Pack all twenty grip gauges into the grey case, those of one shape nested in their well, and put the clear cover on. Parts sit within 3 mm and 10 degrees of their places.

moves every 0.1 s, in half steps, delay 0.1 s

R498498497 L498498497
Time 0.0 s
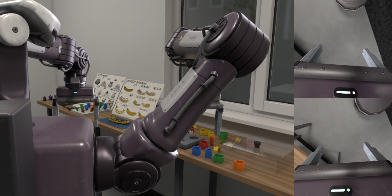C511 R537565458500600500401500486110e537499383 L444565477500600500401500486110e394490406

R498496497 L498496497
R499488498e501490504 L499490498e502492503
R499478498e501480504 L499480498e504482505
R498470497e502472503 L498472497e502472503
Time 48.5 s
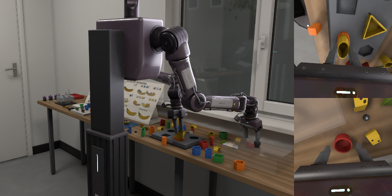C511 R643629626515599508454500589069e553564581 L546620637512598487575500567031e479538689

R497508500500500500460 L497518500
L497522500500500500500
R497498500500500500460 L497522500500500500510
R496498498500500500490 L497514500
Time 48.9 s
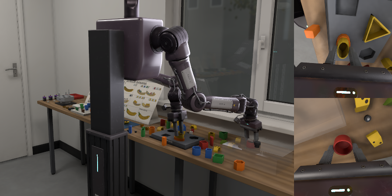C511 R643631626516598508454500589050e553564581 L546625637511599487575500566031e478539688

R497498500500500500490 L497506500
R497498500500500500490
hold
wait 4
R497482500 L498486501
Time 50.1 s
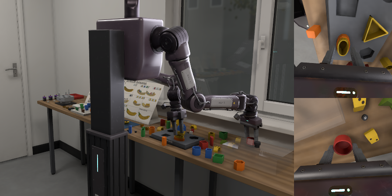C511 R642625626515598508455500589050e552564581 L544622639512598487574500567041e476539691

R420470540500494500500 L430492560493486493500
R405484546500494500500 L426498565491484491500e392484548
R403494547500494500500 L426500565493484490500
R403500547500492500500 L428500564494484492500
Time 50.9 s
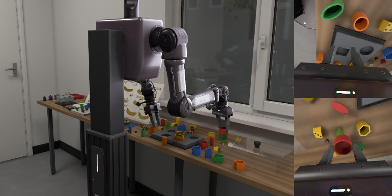C511 R606617644516598509447501585050e536569572 L514620667527595482557500583041e429530706

R403500547500492500500 L450500546494486492500
R405500546500492500500 L466500532497490492500
R407500545501494502500 L481500518498492494500
R405498546501494502500 L492500506
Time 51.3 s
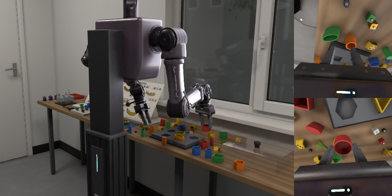C511 R584617655515598510442501581050e535570569 L503620677535592481548500588041e412523704

R405498546501492502500
R405500546501492502500
R405498546500492500500
R405500546500492500500
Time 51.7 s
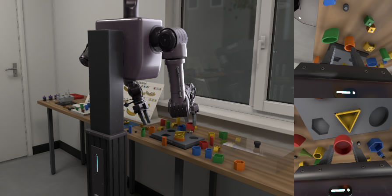C511 R563617666514598511438500578050e537569572 L502620678537591481546500589041e410523703

R407502545501492502500
R419510538501492502500
R438518530501492502500
R464524516
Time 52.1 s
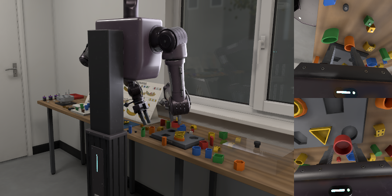C511 R543618676514598511433501574050e537568580 L501620678537591481546500589041e410523703

R488522504500496500500 L500498497
R499514496
hold
hold
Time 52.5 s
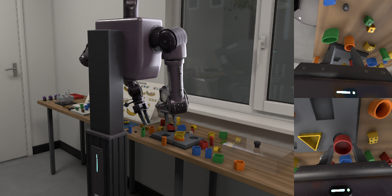C511 R538623678513598511431501572050e535568582 L502620678537591481546500589041e410523703

hold
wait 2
R503498498 L502500496
R505498496
hold
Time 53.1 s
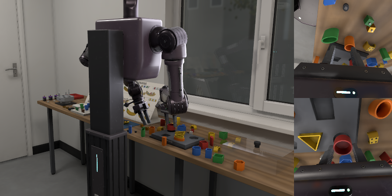C511 R539623678513598512431501572050e535568582 L502620678537591481546500589041e410523703

L500498497
hold
R500500497
R499504496
R500508493503500500500
R500508493
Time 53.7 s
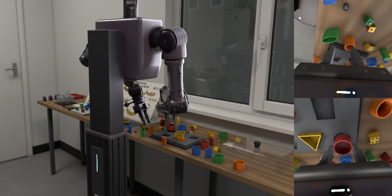C511 R539623678513598512431501572050e534568582 L502620678537591481546500589041e410523703

R499506496
R502506499
R502506499
R500512497
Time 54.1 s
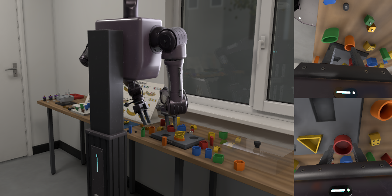C511 R539625677513598513431500572050e534569580 L502620678537591481546500589041e410523703

R500518497500500500510
R500514497
R499508498
hold
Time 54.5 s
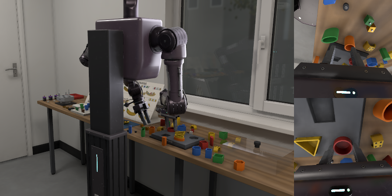C511 R539629677513598513431500572054e533569581 L502620678537591481546500589041e410523703

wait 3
R500498497
hold
hold
R500484497 L499500496501506502500
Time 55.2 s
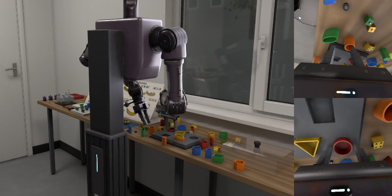C511 R539629678513598513431500572060e533569581 L502620678537591481546500589041e410523703

R505470496 L498500494502514503500
R529468492 L497498492502524503500e523496511
R558474485 L496500491504530505500
R582484480498498501500 L494500492505534506500
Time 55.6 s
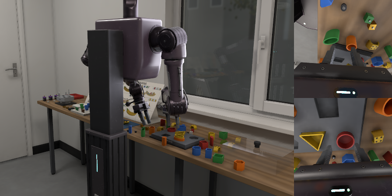C511 R543624677513598513431500572060e534569580 L501620677532592478558499582041e413522704

R595492478498496501500 L492500489505536506500
R600496477500496500500 L492500486505536506500
R601496476500496500500 L491500484506534505500
R601496476500496500500 L491500484506534505500
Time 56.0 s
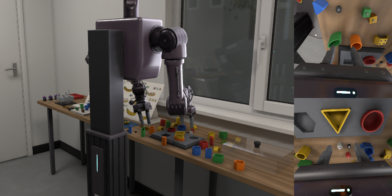C511 R564622672512599512429500570060e535569578 L500621675521594474577500563041e418523707

R600498477502496499500 L491500484506536505500
R601498476502496499500 L492500486507536503500
R601498476500496500500 L493500487507536503500
R600498477 L492502489507536503500
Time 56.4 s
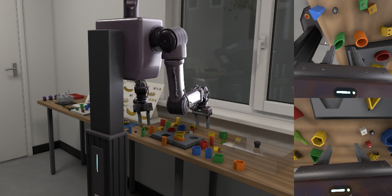C511 R587622668511599513427499568060e536568580 L498621672512596474592500540041e424524708

R597498477499496498500 L492502489507534503500
R588500478 L493500490508534501500
R574502483500498500500 L495500494508536501500
R549504487500498500500 L494500495508536501500
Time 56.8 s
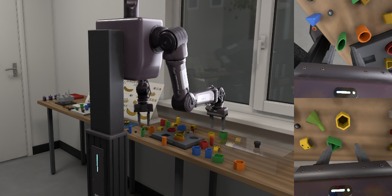C511 R607622664511599513425500566060e542566586 L496621671503597478599500514041e429524709

R529504492 L496500498507532500500
R512502496 L498502497506526501500e525496504
L496502498503518500500
hold
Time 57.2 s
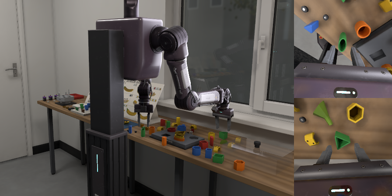C511 R613623663511599513424500565060e546564588 L496622670498598482600500491041e434524709

hold
hold
hold
R498502497500498500500 L498502497501500502500
R498508497502498499500 L498506497
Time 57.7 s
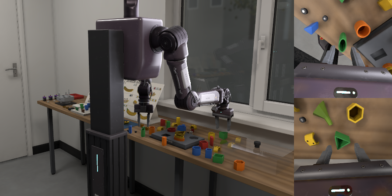C511 R613623663511599513424500565060e546564588 L496622670498598482599500489041e435524710

R498514497 L499512498502502499500
R498516497 L497516500
R499516498 L497518500
R499518498500500500460 L500516500500500500460
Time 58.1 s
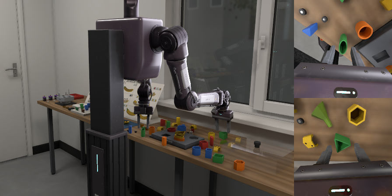C511 R613627662511598513424500565060e546565588 L495625670498599483599500488041e435525709

R499514498502500499460 L499512498
R499508498500500500460 L499508498
L499504498
R499498498500500500460
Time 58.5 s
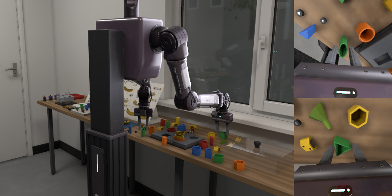C511 R613630662511598513424500565043e546564588 L495628670498599483599500488025e436526709

R499500498502500499490
R500498497502500499490
R499498498500500500490
hold
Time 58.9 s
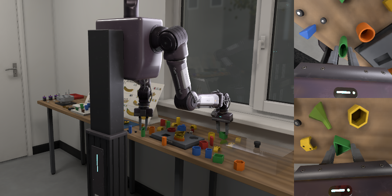C511 R613630662511598514424500565041e546565587 L495628670498599483599500488023e436526709

hold
hold
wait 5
L499486498
L499470498
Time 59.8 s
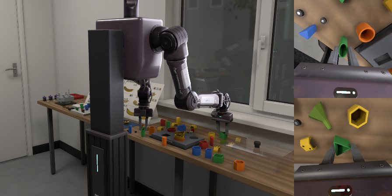C511 R613630662511598514424500565041e546564588 L495628670498599483599500488023e436526709

L499452498500494500500
L504438495500486500500
L523446484500478500500
L544466468501472502500
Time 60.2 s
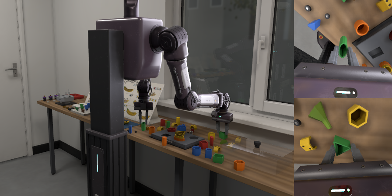C511 R612630662511598514424500565041e546564588 L496616670500599483600499496023e433523710

R499500498 L566480455501468502500
L579490445500468500500e583520489
L582496443500468500500
L582496443500468500500
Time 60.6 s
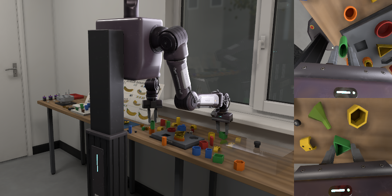C511 R612630662511598513424500565041e546565588 L511613660503599483598500519023e446526709

L581496442499468498500e587510474
L579498443500468500500e589500473
L579498445500468500500e584506462
L577498447502468499500e574512456
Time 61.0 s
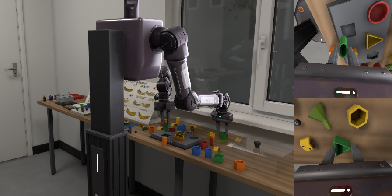C511 R612630662511598514424500565041e546565587 L530613647506599484590501543023e466529703

L567500452502468499500
L555502460499470498500
L537504473499476498500
L519506486500484500500
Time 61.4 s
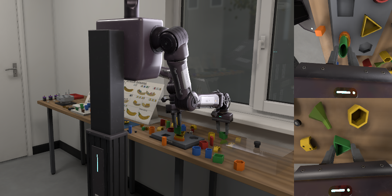C511 R613630662511598514424500565041e546565588 L544613638510599486578501563023e480532694

L506504495502492499500
L499500498
hold
hold
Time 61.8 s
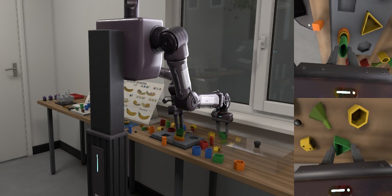C511 R613630662511598514424500565041e546565587 L546614637511599488574500567023e482533691

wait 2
L496498501
hold
L497498502
hold
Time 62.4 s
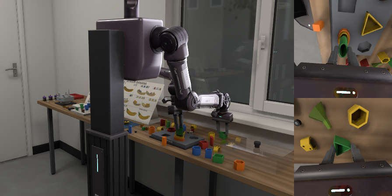C511 R613630662511598513424500565041e546565587 L546614637511599488574500567023e482533691

hold
hold
L497502500
L497506500497500500500
L497506500
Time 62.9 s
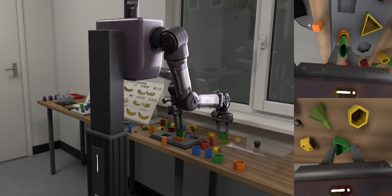C511 R613630662511598514424500565041e546565587 L546615637511599487574500567023e482533691

L496506501
L496506501
L498506501
L500510500
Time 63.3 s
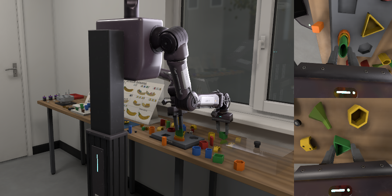C511 R613630662511598513424500565041e546565587 L545616637511598486574501567023e481534691

L499516498
L497518500
L497518500
L497520500
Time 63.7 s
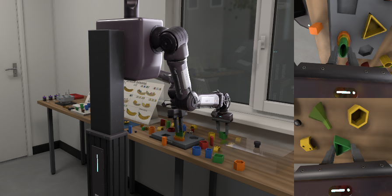C511 R613630662511598514424500565041e546565587 L545619637511598486574501567023e481535691

L497518500500500500510
L497512500
L497506500
hold
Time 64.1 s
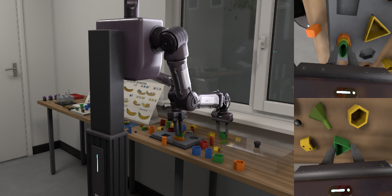C511 R613630662511598514424500565041e546565588 L545624637511598486574501567027e480536690

hold
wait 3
R497496500 L500486500
R497490500 L498472501
R499482498 L495472511502492499500
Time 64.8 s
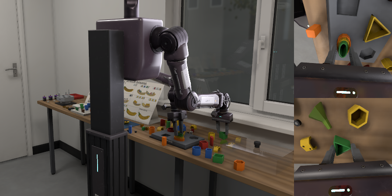C511 R612630662511598514424500565041e546565587 L545623637511598486574501567033e480536690

R497474500 L494480522500484500500
R497466500 L491486536500474500500
R497462500 L490490547500466500500
R497462500500498500500 L489494553500464500500
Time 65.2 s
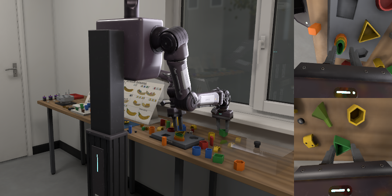C511 R612625662511598514424500565041e545565587 L545618642513598488566501575033e477535693

R496464501 L490496554500464500515
R487472499500496500500 L488498555500464500500
R476480498500494500500 L488498555500464500500e471492518
R464486499500492500500 L488500555502464499500
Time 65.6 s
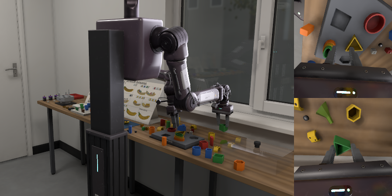C511 R612617662511598514423500563041e544565587 L543617654515598492543501590033e470535697

R456488500500492500500 L488500555502464499500
R450492499500492500500 L488500555500464500500
R447496499500492500500 L488500555500464500500
R449498497500492500500 L488500555500464500500
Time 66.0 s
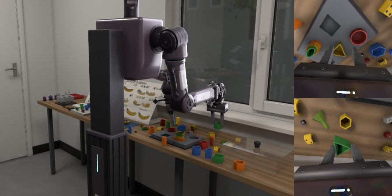C511 R603615662510598515419500559041e539567584 L540617667517598497516500599048e463534701

R449498497500494500500 L488500555500464500500
R446498497500494500500 L488500555500464500500
R446500497500492500500 L490500554502464499500
R449500497500492500500 L490498554502464499500
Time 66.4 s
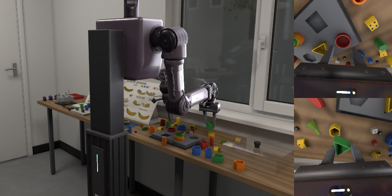C511 R591615662510598515416500554041e534569579 L538618679517599501488501599048e457534703

R449500497500492500500 L488500555500464500500
R449500497500492500500 L488500555500464500500
R449500497500492500500 L487500554501464502500
R447500499498494501500 L488498555501464502500e495492506
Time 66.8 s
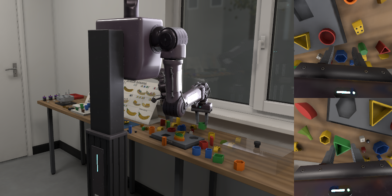C511 R580615661509598516413500549041e531569574 L536618692516598506461500592048e453534704

R447498499501494502500 L489498553500466500500e496490508
R448500496501492502500 L490500554500464500500
R448500496500492500500 L488500555500464500500
R449500497500492500500 L487498554502464499500
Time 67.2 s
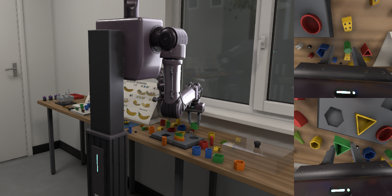C511 R568615661507598516410500544041e528570570 L533618704513599511437500578048e452532705

R452500498500492500500 L487500554502464499500
R453500497500492500500 L487502551500464500500
R456502497500492500500 L490504547501464502500
R463504497500492500500 L492504540501464502500
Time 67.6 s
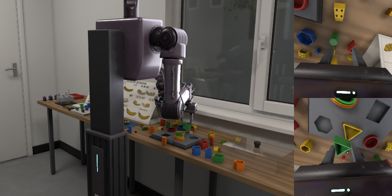C511 R558616661507598516408500539041e528570565 L531619717510599514418500557048e451532705

R469504498501494502500 L492506533500464500500
R476506498501494502500 L493508525502466499500
R480506497500492500500 L494510516502468499500
R489506498500494500500 L496508508500474500500
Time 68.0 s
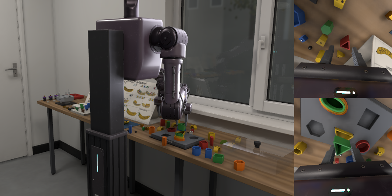C511 R551617661506598517406500534041e527570563 L529620725505599516406500533048e453533704

R496504498500496500500 L497504502501482502500
L500500500500490500500
hold
hold
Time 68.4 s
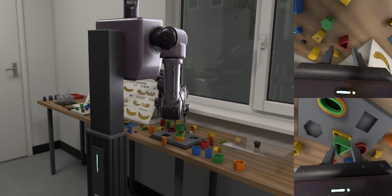C511 R549618661505598517405500530041e527570563 L528622726503599517402500518048e455534703

hold
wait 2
L502498496
hold
hold
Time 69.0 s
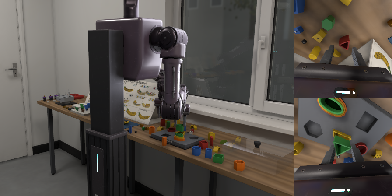C511 R549618661505598517405500530041e527570563 L529622726503599517402500518048e455534703

hold
R500504497 L498502497
R501510494 L496506498
R501510494 L496512498
R499508496 L497514500502500499500
